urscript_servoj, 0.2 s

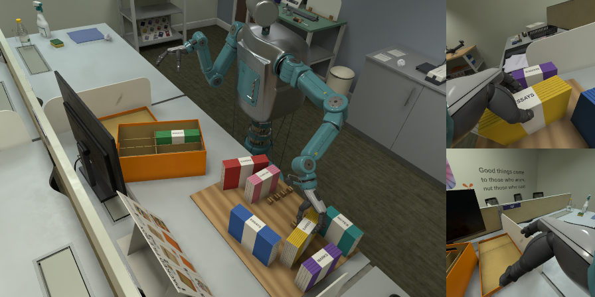R joints 27 6 -1 143 1 -101 61, 495 -222 1062, 56 45 -70, 71 -69 12, 96, tips 15 -12 123, 21 106 124, 4 106 125. L joints 102 95 -121 73 47 -54 127, 338 805 897, 38 19 -91, 40 -91 -2, 44, tips 15 -18 124, 21 -77 125, 4 -78 125. Torso joints 295. Base. Camera 995 1278 1862, -38 -66 -65, -89 45 7
servoj([0.4694, 0.1118, -0.0196, 2.5017, 0.0180, -1.7684, 1.0606]) # right
rq_move(0) # right
set_thumb([0.015, -0.012, 0.123]) # right
set_index([0.021, 0.106, 0.124]) # right
set_middle([0.004, 0.106, 0.125]) # right
servoj([1.7886, 1.6494, -2.1042, 1.2809, 0.8128, -0.9360, 2.2128]) # left
rq_move(138) # left
set_thumb([0.015, -0.018, 0.124]) # left
set_index([0.021, -0.077, 0.125]) # left
set_middle([0.004, -0.078, 0.125]) # left
set_torso([0.295])
set_base([0.000, 0.000, 0.0000])

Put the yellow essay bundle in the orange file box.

servoj([1.7920, 1.6535, -2.0975, 1.2848, 0.8122, -0.9434, 2.2057]) # left
rq_move(178) # left
set_thumb([0.018, -0.049, 0.116]) # left
set_index([0.020, -0.056, 0.120]) # left
set_middle([0.004, -0.066, 0.122]) # left
set_base([0.000, 0.000, 0.0001])
